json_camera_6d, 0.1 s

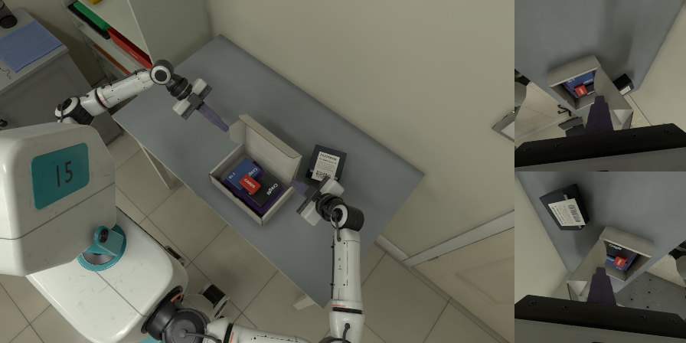R 117 39 1005, -37 -28 88, -64 77 -3, 0. L -111 -148 1094, 67 57 48, 64 -77 3, 0. Base. Camera 1932, 0 -43 -90
{"right": {"position": [0.117, 0.039, 1.005], "rotation": [0.668, 0.579, 0.468, -0.643, 0.765, -0.028], "gripper": 0.000}, "left": {"position": [-0.111, -0.148, 1.094], "rotation": [-0.381, -0.288, 0.878, 0.641, -0.767, 0.027], "gripper": 0.000}, "base": [0.000, 0.000, 0.000]}

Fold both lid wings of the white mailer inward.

{"right": {"position": [0.099, 0.028, 1.012], "rotation": [0.666, 0.578, 0.471, -0.642, 0.766, -0.032], "gripper": 0.000}, "left": {"position": [-0.095, -0.130, 1.087], "rotation": [-0.379, -0.286, 0.880, 0.645, -0.764, 0.029], "gripper": 0.000}, "base": [0.000, 0.000, 0.000]}
